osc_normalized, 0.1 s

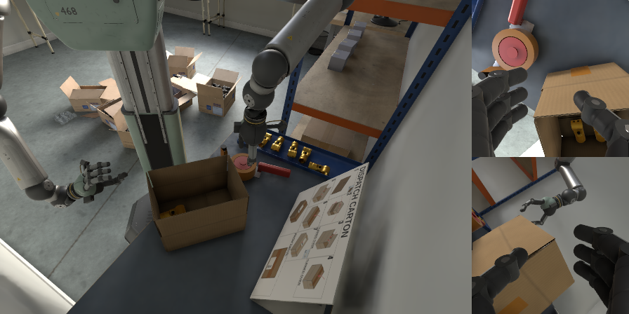R 267 -48 147, -4 89 46, 43 -40 81, 50, tips 0 -34 145, 23 33 146, 0 33 147, -23 33 147. L 264 387 229, -14 -1 -99, 99 -1 -14, 50, tips 0 35 145, 23 -33 147, 0 -33 147, -23 -33 147. Base. Camera 809 291 776, -69 7 -72, 6 100 4

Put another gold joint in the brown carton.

[0.000, 0.002, 0.000, 0.000, 0.000, 0.000, 0.20, 0.000, 0.000, 0.000, 0.000, 0.000, 0.000, 0.000, 0.000, 0.000, 0.000, 0.000, 0.000, -0.049, 0.152, -0.061, 0.006, -0.005, -0.064, 0.20, 0.000, 0.000, 0.000, 0.000, 0.000, 0.000, 0.000, 0.000, 0.000, 0.000, 0.000, 0.000, 0.000, 0.000, 0.000]
